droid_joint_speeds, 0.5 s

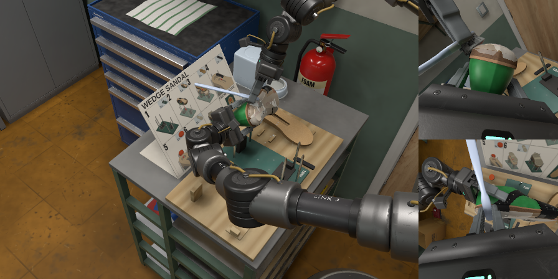R joints 106 20 -106 92 -55 11 -34, 599 -59 340, 17 36 -92, 38 -88 -28, 17. L joints 71 10 -107 48 14 63 -154, 608 -65 263, -24 -97 -9, -59 22 -78, 73. Torso joints 876. Base. Camera 251 726 1096, 36 -56 -74, -85 -53 0

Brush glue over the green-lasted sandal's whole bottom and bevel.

[0.11, -0.19, 0.05, 0.15, -0.22, -0.34, 0.63, 1.00, 0.22, 0.04, -0.19, 0.20, -0.15, -0.18, 0.11, 0.41, 0.000, 0.000, 0.000, 0.000]
